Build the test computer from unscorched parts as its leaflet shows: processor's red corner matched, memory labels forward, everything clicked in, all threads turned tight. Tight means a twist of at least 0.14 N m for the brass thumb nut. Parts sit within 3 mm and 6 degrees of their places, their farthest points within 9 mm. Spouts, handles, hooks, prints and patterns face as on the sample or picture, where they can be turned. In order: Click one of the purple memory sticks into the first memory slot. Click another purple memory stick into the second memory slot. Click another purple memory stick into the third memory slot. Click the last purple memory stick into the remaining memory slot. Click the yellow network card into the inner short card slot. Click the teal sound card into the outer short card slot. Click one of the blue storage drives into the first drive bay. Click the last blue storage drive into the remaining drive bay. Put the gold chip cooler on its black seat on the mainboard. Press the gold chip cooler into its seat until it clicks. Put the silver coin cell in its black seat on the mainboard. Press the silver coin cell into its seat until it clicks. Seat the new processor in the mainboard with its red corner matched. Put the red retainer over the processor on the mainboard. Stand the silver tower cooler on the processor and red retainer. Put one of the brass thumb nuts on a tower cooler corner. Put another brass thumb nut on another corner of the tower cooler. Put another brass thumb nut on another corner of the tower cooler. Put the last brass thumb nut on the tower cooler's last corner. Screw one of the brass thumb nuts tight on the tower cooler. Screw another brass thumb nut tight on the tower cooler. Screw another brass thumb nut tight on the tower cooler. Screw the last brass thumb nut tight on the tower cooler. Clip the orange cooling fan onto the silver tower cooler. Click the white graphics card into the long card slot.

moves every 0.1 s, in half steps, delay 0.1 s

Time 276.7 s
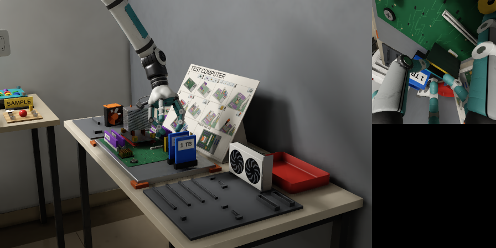C517 R484615600526585454596483523040t500472647i609465633m516522646r483523647l388464630e410480610

R467500442i502496497
R498500454i500490498
R536498490i502492496
R543498532i501497498
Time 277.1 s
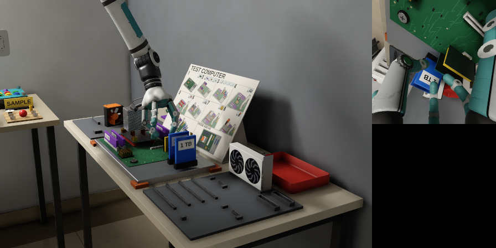C517 R484614593526585454596483523040t500472647i612464630m516522646r483523647l388464630e411478606

R525500553
R487498538
R454498502
R454496465
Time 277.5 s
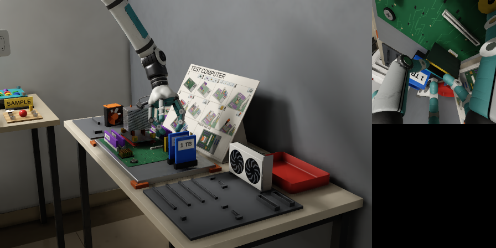C517 R483614600526585454596483523040t500472647i612469630m516522646r483523647l388464630e410479610

R467500442i501496499
R497500454i498491500
R532500489i500491498
R543498532i500497499
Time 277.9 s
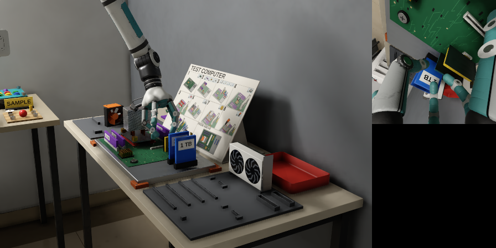C517 R484614593526585454596483523040t500472647i612465630m516522646r483523647l388464630e411478606

R526500555
R487498538
R454498502
R454496465
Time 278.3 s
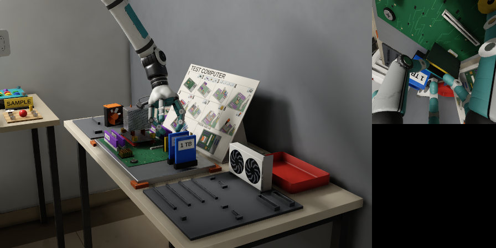C517 R483615600526585454596483523040t500472647i612469631m516522646r483523647l388464630e410479610

R467500442i500497499
R497500454i499489499
R532498489i501490497
R543498532i500497499
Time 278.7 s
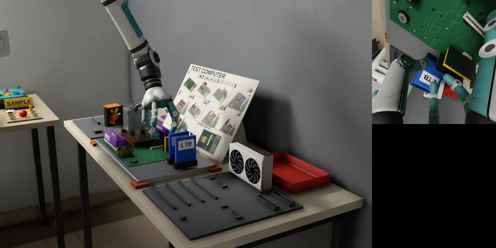C517 R484614593526585454596483523040t500472647i613463629m516522646r483523647l388464630e411478606

R525502553
R487498538i502500498
R456496502i502500498
R454496465
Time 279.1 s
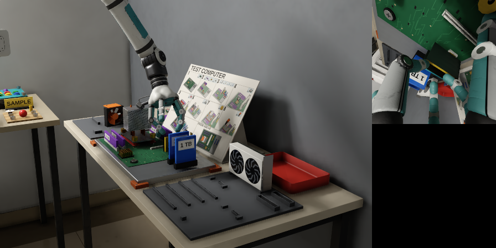C517 R483614600526585454596483523040t500472647i610469633m516522646r483523647l388464630e410479610

R467500442i502496498
R498500454i502491496
R540496492i503495496
R543500532i503497497
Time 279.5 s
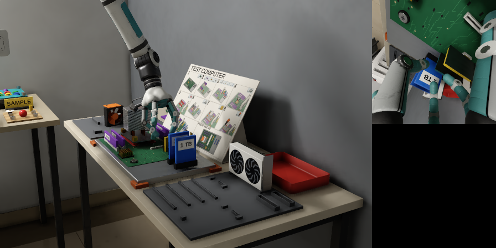C517 R482614592526585454596483523040t500472647i611466632m516522646r483523647l388464630e410476606

R524502554
R487498538
R454496502
R454496465
